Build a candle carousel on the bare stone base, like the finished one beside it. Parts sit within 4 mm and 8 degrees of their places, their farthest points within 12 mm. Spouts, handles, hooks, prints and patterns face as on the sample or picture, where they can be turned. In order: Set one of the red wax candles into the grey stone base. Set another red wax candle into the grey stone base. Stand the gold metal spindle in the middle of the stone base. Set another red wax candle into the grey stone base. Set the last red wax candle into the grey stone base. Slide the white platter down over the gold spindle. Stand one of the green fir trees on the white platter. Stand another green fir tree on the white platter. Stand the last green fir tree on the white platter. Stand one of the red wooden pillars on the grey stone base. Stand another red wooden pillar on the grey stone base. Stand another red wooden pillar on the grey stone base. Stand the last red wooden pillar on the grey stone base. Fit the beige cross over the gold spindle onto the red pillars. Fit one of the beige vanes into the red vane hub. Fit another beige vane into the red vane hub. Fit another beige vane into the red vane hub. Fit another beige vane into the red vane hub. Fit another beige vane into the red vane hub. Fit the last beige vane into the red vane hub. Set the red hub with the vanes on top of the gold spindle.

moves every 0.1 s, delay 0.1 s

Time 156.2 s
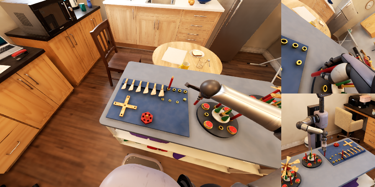C554 R590618331501600499579500561006t513529604i520546605m505548606r491536546e608559251

R536500441499518500500
R539502444499518499500
R542504448499517499500
R541505456499516499500
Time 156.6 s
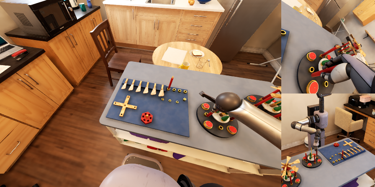C553 R603618312500600499590500544006t513529604i520546605m505548606r491536546e611565232

R536506466499513500500
R526505478499509500500
R514504489
R505501497500502499500
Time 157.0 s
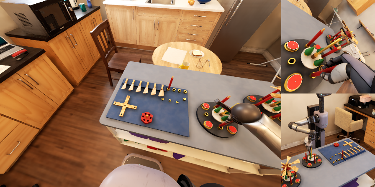C553 R615620299500600498596500529006t513529604i520546605m505548606r491536546e610571219

hold
hold
hold
hold
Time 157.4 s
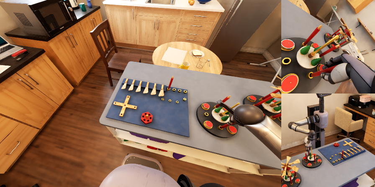C553 R617620298501600498596500527006t513529604i520546605m505548606r491536546e610571218

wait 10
R500500501
hold
hold
hold
hold
R498500501
R497501501501500500500
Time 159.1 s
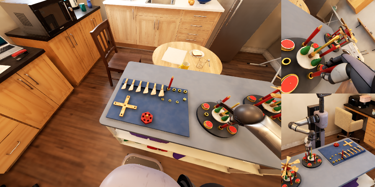C553 R617620298501600498596500527006t513529604i520546605m505548606r491536546e610571218

R497503501
R498505501
R499506500
R499506500
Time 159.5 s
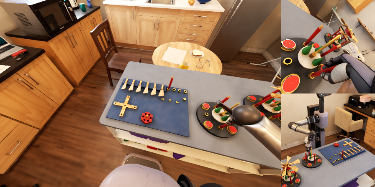C553 R616622299501600499596500527006t513529604i520546605m505548606r491536546e610571218

R499506500
R499508500
R499509500
R499510500
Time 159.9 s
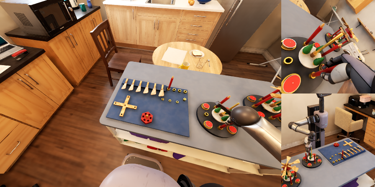C553 R617623299501600499596499527006t513529604i520546605m505548605r491536546e611571219

R499510500
R500511500499500501500
R500512500
R500513500
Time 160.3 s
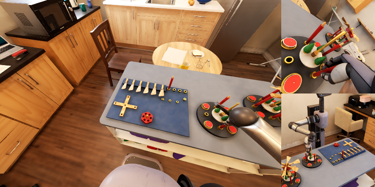C553 R617625299501600499596499527006t513529604i520546604m505548605r491536546e611571219

R499513500
R499512500
hold
Rt499512496i499497499
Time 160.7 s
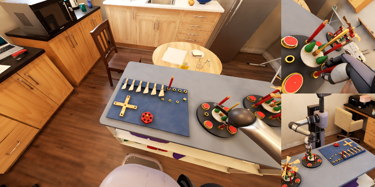C553 R617627299501600499596499527006t513529604i520546604m505548605r491536546e611571220

Rt501512496i499496499
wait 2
R500504500
R500500500t501509497i499497499m500495498
R500499500t500503499i500499499m500498499
R499498500t500499500i500501500m500501500
Rt500498500i500502500m500502500
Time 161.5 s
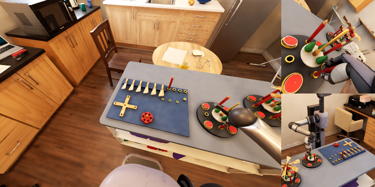C553 R617627299500600499596500527006t513528604i520546605m505548605r491536546e611571219

Rt500497500i500503500m500503500
Rt500497500i500504500m500504500
hold
Rt500499500i500504500m500503500r500499502
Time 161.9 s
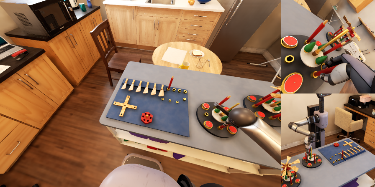C553 R616626298500600499596500527013t513525604i520549605m505551606r491536546e610571219

Rr500498505
R499491500t500493500i500510501m500508500r500498506
R499474500r500498505
R498455503500497500500t500496500i499505500m500504499r500499504
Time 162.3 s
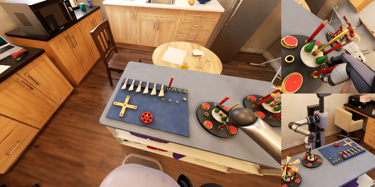C553 R616626298500600499596500527019t513523604i521554605m505555606r491534551e610571219

R497441508500492500500r500500503
R492439518500487500500m500499500
R486444531500484500500
R478457544500483500500
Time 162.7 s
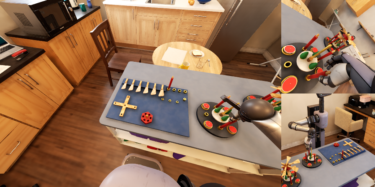C553 R616609301500600499594500534028t513519604i520559605m505559605r491534555e611570219

R470471555500482500500
R464487560501482500500e497475552
R459500561501481500500
R457510558501482500500
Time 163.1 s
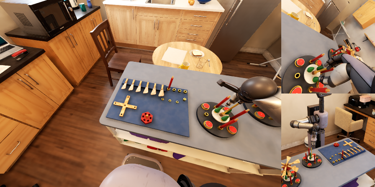C553 R607598317500600499585500552027t513519604i520559605m505559605r491534555e611560233

R455517556501482500500
R453521553501482500500
R452525551501481500500
R451526550501481501500e480502549
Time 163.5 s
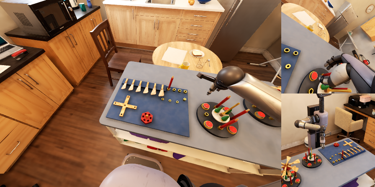C553 R593602336501600499573500569027t513519604i520559605m505559605r491534555e607555251

R450525549501482501500e477507549
R450524549501483501500
R450522550501486500500
R454518547501490500500
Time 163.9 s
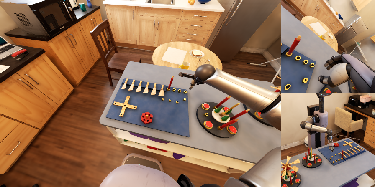C554 R577611353500600499557501582027t513519604i520559605m505559605r491534555e600556267

R461513540
R473509528
R485504515
hold
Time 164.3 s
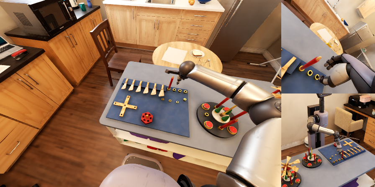C554 R564616367500600500549501587027t513519604i520559605m505559605r491534555e589558281

hold
hold
hold
hold
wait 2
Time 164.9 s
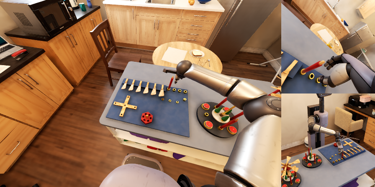C554 R563617369500600500549500587027t513519604i520559605m505559605r491534555e587558282

hold
hold
hold
R499499499
hold
R499499498
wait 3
R489506505
R480514509500499499500
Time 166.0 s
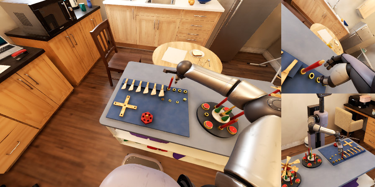C554 R563617368500600500549500587027t513519604i520559605m505559605r491534555e588558282

R477519510e483513516
R481520508t500504500i500497500m500495500
R489520504t500505500i500496500
R495520501m500495500
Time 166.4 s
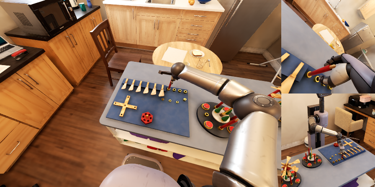C554 R557622371501600500549500587026t513520604i520559605m505558605r491534555e583561286

R498514500500500500500t500504500i500496500m500494500
Rt500504500i500496500m500495500
Ri500496500m500494500
Rt499504500i500496500m500494500
